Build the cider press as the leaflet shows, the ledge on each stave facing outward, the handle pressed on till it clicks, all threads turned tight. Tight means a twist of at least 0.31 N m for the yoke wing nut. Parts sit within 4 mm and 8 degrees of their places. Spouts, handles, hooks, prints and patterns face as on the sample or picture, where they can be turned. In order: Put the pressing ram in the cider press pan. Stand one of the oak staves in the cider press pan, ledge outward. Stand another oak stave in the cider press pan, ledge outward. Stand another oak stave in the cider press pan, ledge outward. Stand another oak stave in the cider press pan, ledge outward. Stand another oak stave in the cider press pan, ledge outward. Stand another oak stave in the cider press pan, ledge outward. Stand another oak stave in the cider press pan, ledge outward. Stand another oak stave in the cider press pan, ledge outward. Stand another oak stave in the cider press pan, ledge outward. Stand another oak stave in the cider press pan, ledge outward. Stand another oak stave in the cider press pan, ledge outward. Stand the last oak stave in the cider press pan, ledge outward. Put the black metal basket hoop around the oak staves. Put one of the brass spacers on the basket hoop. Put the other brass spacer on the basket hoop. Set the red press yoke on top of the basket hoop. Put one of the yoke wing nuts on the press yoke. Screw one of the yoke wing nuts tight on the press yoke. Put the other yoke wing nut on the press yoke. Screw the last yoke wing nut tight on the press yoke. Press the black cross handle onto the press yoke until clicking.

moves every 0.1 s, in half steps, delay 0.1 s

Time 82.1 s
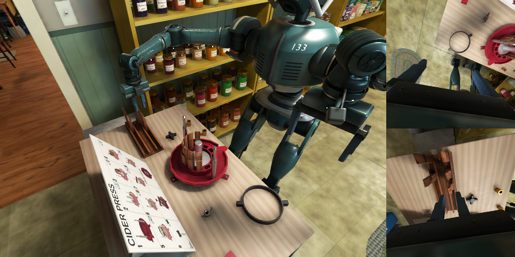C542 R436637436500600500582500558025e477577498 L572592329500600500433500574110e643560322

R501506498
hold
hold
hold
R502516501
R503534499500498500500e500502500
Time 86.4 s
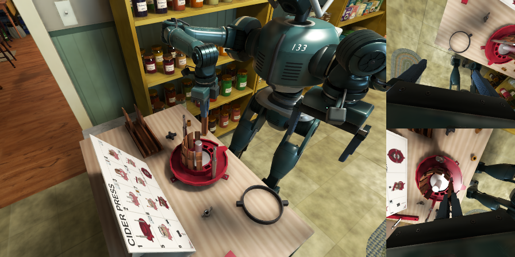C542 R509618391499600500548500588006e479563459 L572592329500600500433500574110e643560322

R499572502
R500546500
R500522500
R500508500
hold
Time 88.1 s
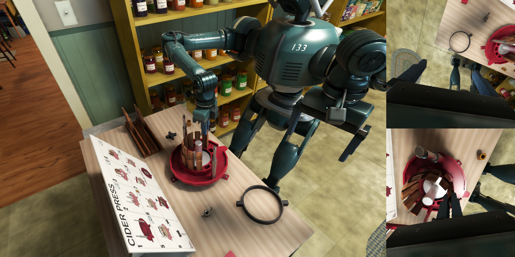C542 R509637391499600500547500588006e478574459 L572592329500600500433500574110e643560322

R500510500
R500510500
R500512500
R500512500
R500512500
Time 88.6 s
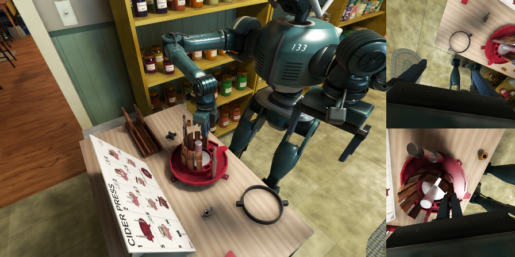C542 R509640391499600500547500588006e478576458 L572592329500600500433500574110e643560322

R500508500
hold
hold
R500500500
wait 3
R500500500500500500519
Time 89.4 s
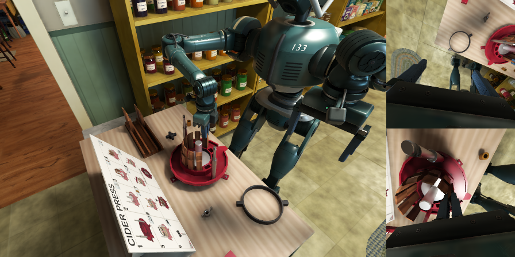C542 R509641391499600500547500588006e478576458 L572592329500600500433500574110e643560322

hold
hold
hold
R500494500
R500478500
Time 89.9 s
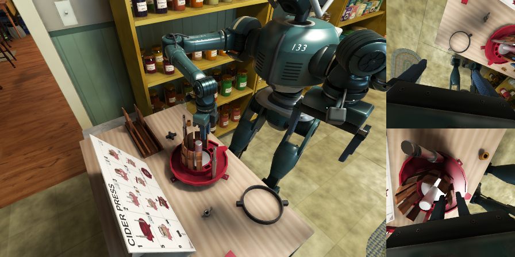C542 R509640391499600500547500588025e478576458 L572592329500600500433500574110e643560322

R497452501
R492422502500502500500
R479406509500504500500
R460410519500508500500
R437428531501514498500
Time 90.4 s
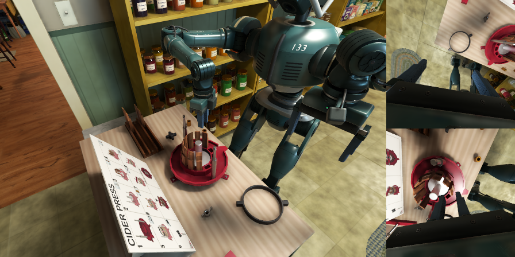C542 R505621393499600500550501587025e478568463 L572592329500600500433500574110e643560322

R412456542501518498500
R394484550500520500500
R384508554502522501500e493506574
R387526554502522501500
R390534553500522500500
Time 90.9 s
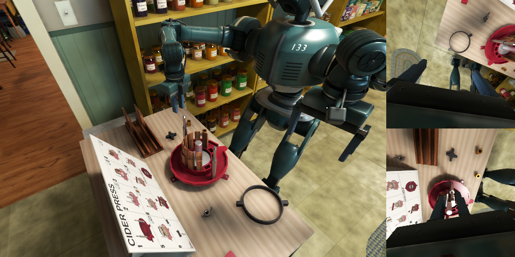C542 R481617405500600500563500577025e476567477 L572592329500600500433500574110e643560322

R392540554500522500500
R390542553502522501500
R391542551501522503500
R390540553499522502500
R390540553499522502500
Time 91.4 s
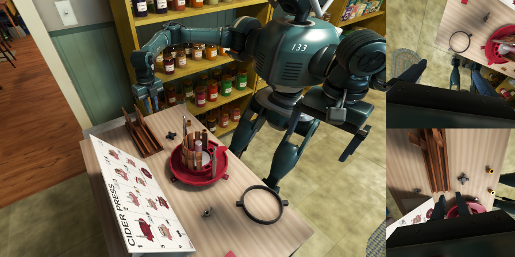C542 R452627419500600500577500563025e476573489 L572592329500600500433500574110e643560322

R390540553500522500500
R395538549502520501500e499512486
R404536544501518503500e498508478
R419530537499516502500
R444522526499512502500
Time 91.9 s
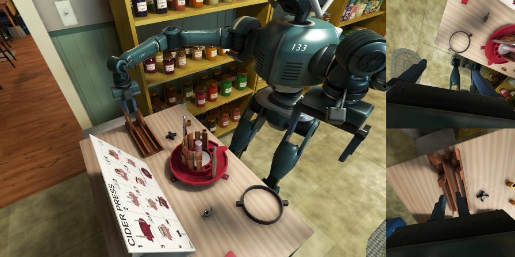C542 R425637432501600500588499548025e475577488 L572592329500600500433500574110e643560322

R464512514
R483504506
hold
R501500498
R501500498500502500500
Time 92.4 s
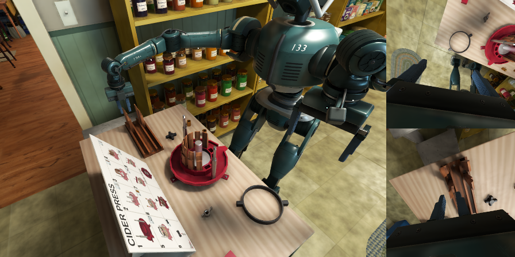C542 R419640435500600500590500545025e475578484 L572592329500600500433500574110e643560322

hold
hold
R501518498
R501534498500498500500
R503542499
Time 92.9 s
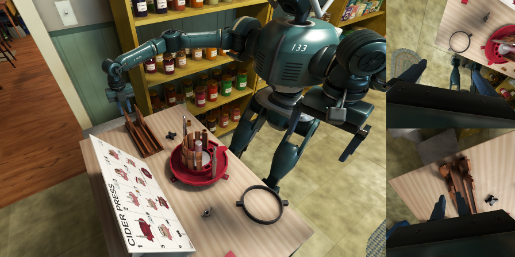C542 R419642435500600500590500544025e475579484 L572592329500600500433500574110e643560322

R501538498502498501500
R501524498
hold
hold
hold
R500500500500500500475
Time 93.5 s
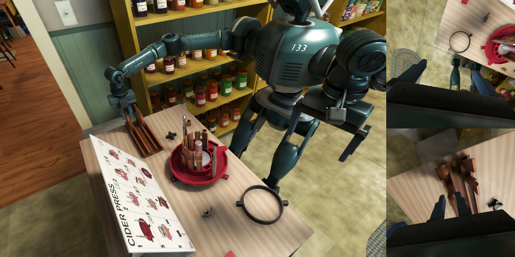C542 R419648435500600501589500545025e475582483 L572592329500600500433500574110e643560322

hold
hold
hold
hold
hold
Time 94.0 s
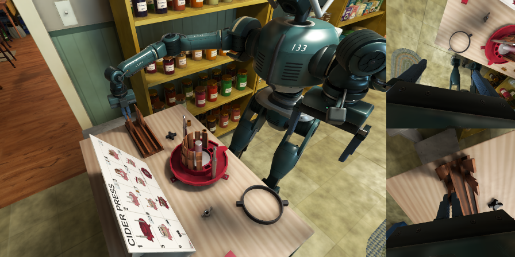C542 R419648435500600500589500545007e475582483 L572592329500600500433500574110e643560322

R500488500
R500468500
R509442496
R523420488
R545408477
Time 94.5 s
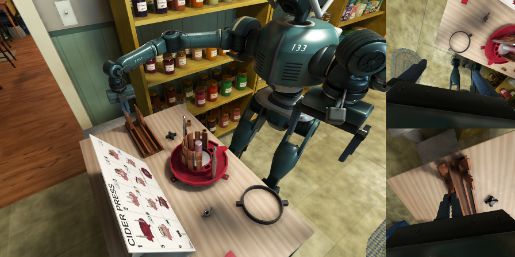C542 R421637433500600500589500545007e475577485 L572592329500600500433500574110e643560322

R567408467501498498500
R584414458
R591424453499498497500
R597430449498498499500
R603436448498496499500e502468492
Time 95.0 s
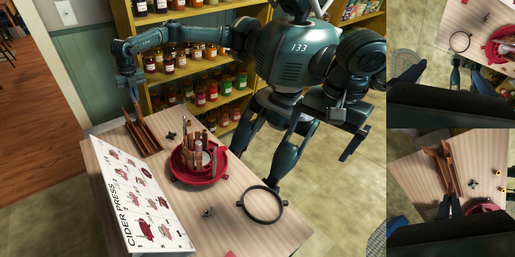C542 R440618424500600500589500546007e476570489 L572592329500600500433500574110e643560322

R604440446
R603444448501498498500
R604446446501498498500
R604444446501496498500
R606444447
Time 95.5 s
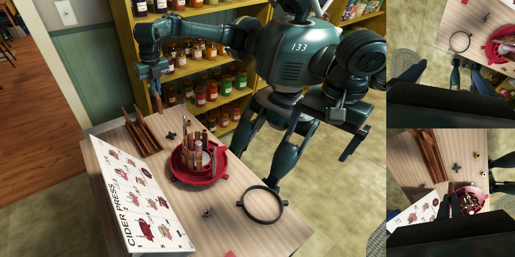C542 R467602410500600500587500548007e476563484 L572592329500600500433500574110e643560322

R605444449498498499500e512460447
R604450446498498499500e516460443
R607458445499496497500e519464433
R608480446501496498500e520474431
R602506450
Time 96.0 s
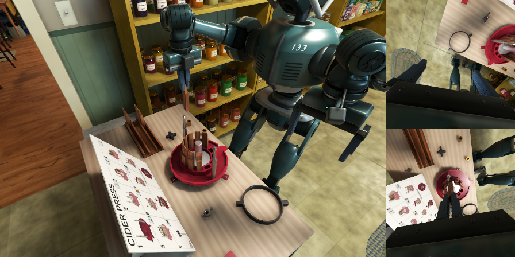C542 R495589396500600500586500551006e480553469 L572592329500600500433500574110e643560322

R587542455500498500500
R568578465498498499500
R547604478
R527618488
R513620493
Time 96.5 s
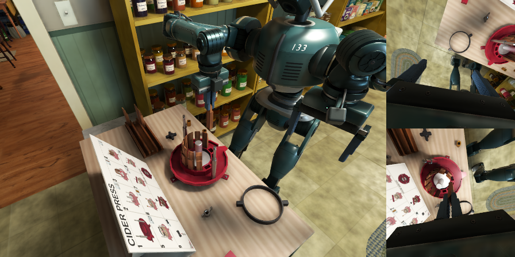C542 R513607387500600500585500552006e483556455 L572592329500600500433500574110e643560322

R504612497
R500592500e494536499
R499564502e497526496
R500536500e498516499
hold
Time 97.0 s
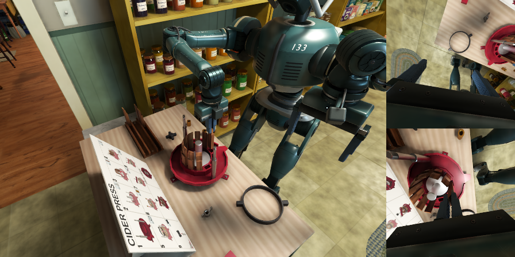C542 R514631386500600500585500552006e481568452 L572592329500600500433500574110e643560322

R500502500
hold
hold
R500502500
R500506500
R502510501
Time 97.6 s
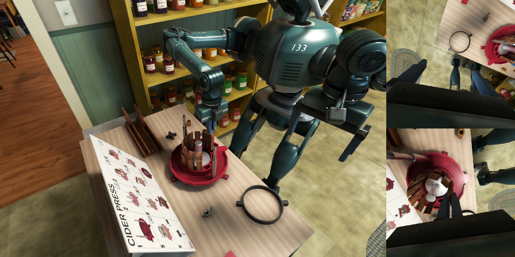C542 R514632386500600500585500552006e481569452 L572592329500600500433500574110e643560322

R502512501
R502512501
R499512502
R499512502
R500512500
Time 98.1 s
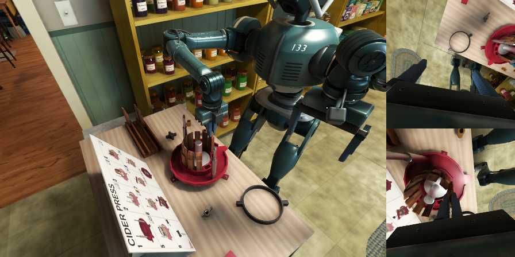C542 R515635386500600500585500552006e481571452 L572592329500600500433500574110e643560322

R500512500
R500512500
R500512500
R500512500
R499512502
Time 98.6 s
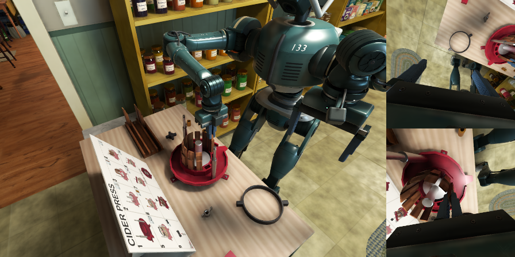C542 R514638386500600500585500552006e481573452 L572592329500600500433500574110e643560322

R499512502
R499512502
R500512500
R500510500
hold
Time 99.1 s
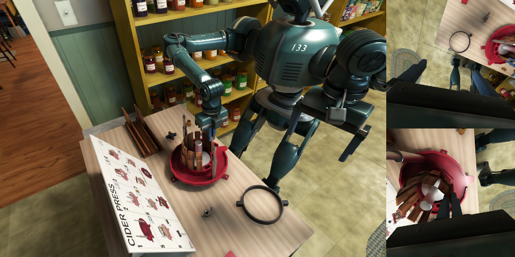C542 R514641386500600500585500552006e481574452 L572592329500600500433500574110e643560322

hold
R500500500
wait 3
R500500500500500500519
hold
hold
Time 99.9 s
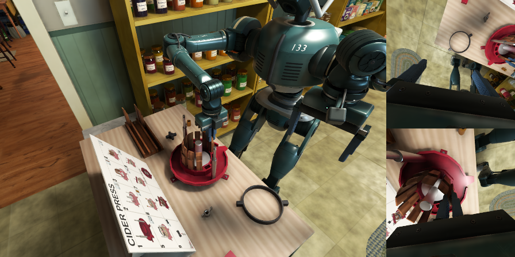C542 R514641386500600500585500552013e481574452 L572592329500600500433500574110e643560322

hold
R500498500
R500484500
R499464502
R495432504
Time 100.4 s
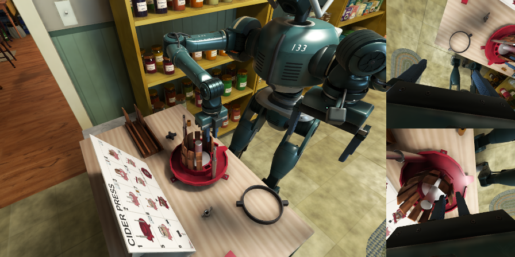C542 R514637386500600500585500552025e481572452 L572592329500600500433500574110e643560322

R487408507
R469404519
R448418535
R425448552
R406474564
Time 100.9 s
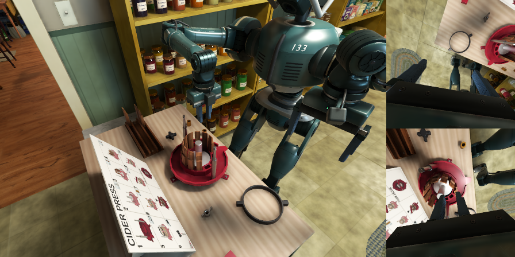C542 R506617392500600499585500552025e479564459 L572592329500600500433500574110e643560322

R398500571
R395520572e490514591
R398534571
R397536568
R399540569
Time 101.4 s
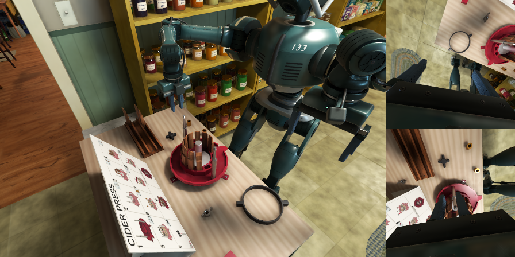C542 R480620410501600500585500552025e476567483 L572592329500600500433500574110e643560322

R399542569
R400540568
R399540569
R399540569e509512537
R399540569e505510524
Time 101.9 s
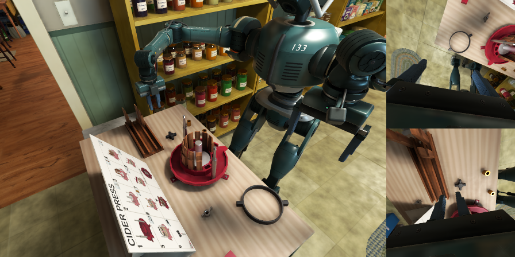C542 R453631429501600500585499552025e477573498 L572592329500600500433500574110e643560322

R406536564e505508516
R417532557e500512504
R437526543501498503500e498514499
R459516528e499504497
R480508514e497500496
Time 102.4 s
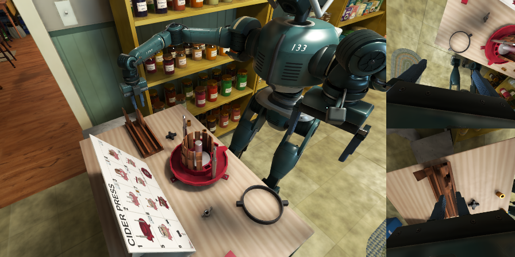C542 R432639443501600500585499553025e478576502 L572592329500600500433500574110e643560322

hold
R500500500
hold
R500502500
R501514498
R501532498
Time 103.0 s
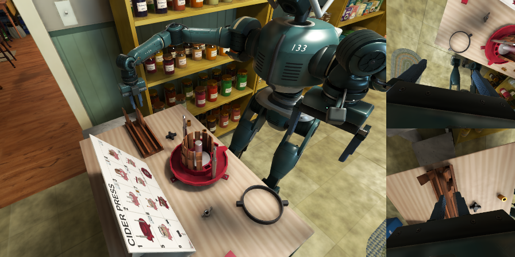C542 R431640444500600500585500553025e478576502 L572592329500600500433500574110e643560322

R502540497
R500538496
R501524498
R500510500
hold
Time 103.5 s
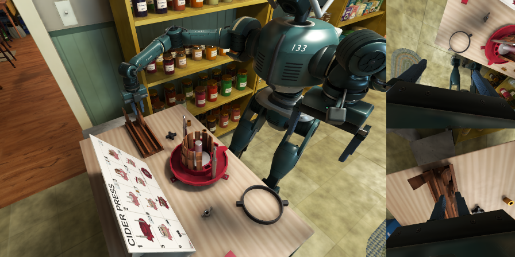C542 R431648444500600500585500553025e478579500 L572592329500600500433500574110e643560322

hold
R501500498500500500475
hold
hold
hold
hold
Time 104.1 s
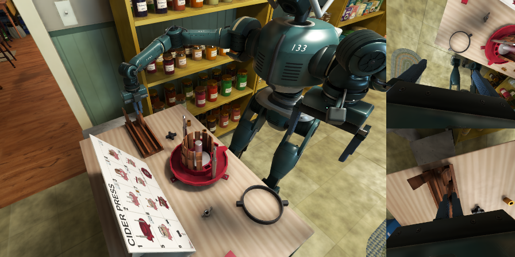C542 R431648444500600500585500553007e478579500 L572592329500600500433500574110e643560322

hold
R500490500
R500470500
R504444497500502500500
R513416489
R529400477500506500500
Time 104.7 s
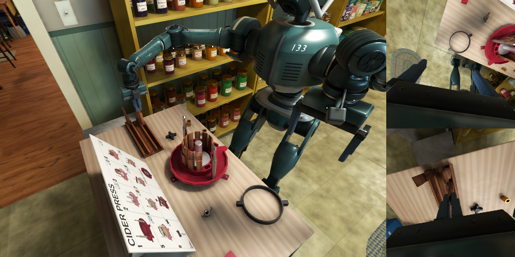C542 R431642444500600500585500552007e478577501 L572592329500600500433500574110e643560322

R549398461500510500500
R567408450501512498500
R578418439501512498500
R586428434500514500500e496466470
R592434430500516500500e497462464
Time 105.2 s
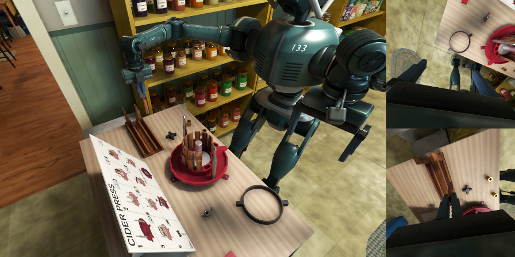C542 R445618433500600500589500545007e478570500 L572592329500600500433500574110e643560322

R592442430501518498500
R593448428501518498500
R596448428498516499500
R596448428498516499500
R596448428498518499500
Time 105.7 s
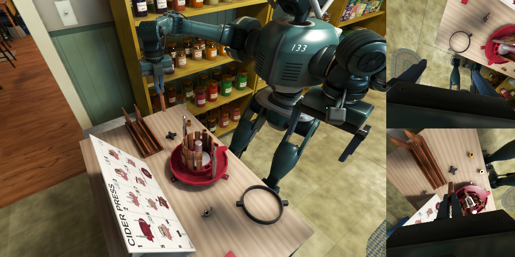C542 R469602414500600500595500531006e477561487 L572592329500600500433500574110e643560322

R596448428500518500500
R596454428500516500500e520456420
R598460424500518500500e527456416
R598480424498518499500e529468415
R596506428498516499500e530484418
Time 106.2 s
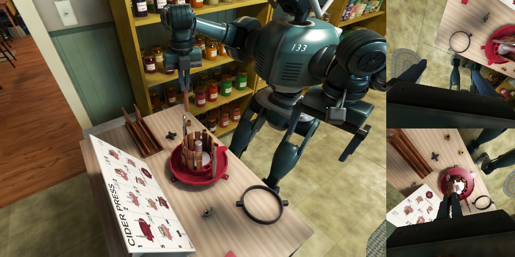C542 R495589395500600500599500516006e481551466 L572592329500600500433500574110e643560322

R584540437501514498500e524500429
R567574450500512500500
R545602465498508499500
R527622481498506499500
R514622492
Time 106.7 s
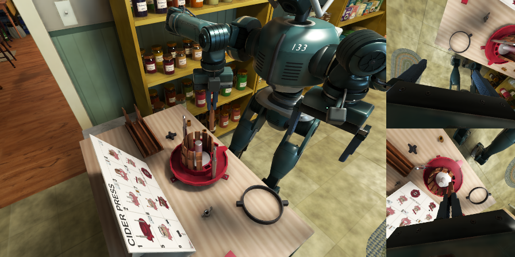C542 R515602380500600500600500504006e486552449 L572592329500600500433500574110e643560322

R505614498
R502596501
R500568500
R500540500
R500516500
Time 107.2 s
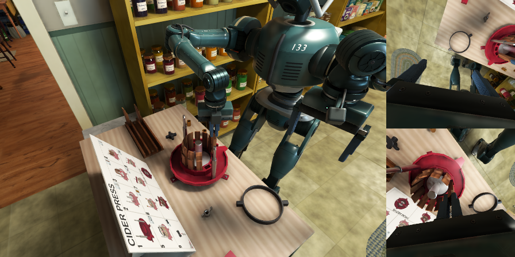C542 R516629379500600500600500503006e484565445 L572592329500600500433500574110e643560322

hold
R499500502
hold
R500502500
R500506500
R500510500
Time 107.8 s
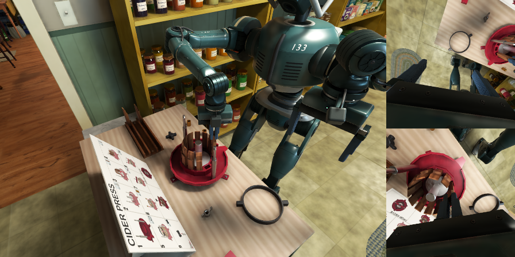C542 R516632379500600500600500503006e484566445 L572592329500600500433500574110e643560322

R500512500
R503512499
R503512499
R500512500
R499512502
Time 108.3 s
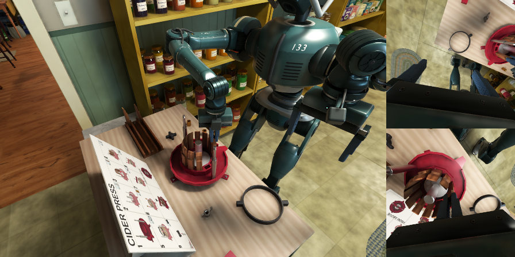C542 R517635379500600500600500503006e484568445 L572592329500600500433500574110e643560322

R500510500
R500512500
R500512500
R500512500
R500512500
